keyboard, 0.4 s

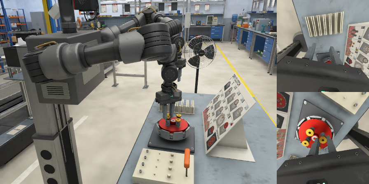R 127 440 836, 0 100 0, -90 0 -43, 25. L 203 353 1128, 0 100 0, 83 0 -56, 46. Base. Camera 575, -1 36 93, 100 2 0

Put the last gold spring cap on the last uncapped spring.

R> f5 x25
